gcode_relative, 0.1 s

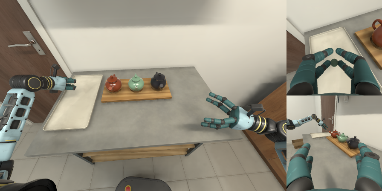R 407 -235 165, 39 92 -8, 92 -38 8, 112, tips 19 -66 131, 19 66 131, -19 66 131, -19 -66 131. L 566 465 109, 75 -6 -65, -17 -98 -10, 4, tips 19 11 129, 19 -10 129, -19 -16 131, -19 17 131. Base. Camera 130 8 529, 67 6 -74, 9 -100 0

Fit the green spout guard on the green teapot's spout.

T2 G91 G1 X-1.9 Y-21.9 Z6.1 A1.5 B-1.6 C-3.6 S3.9
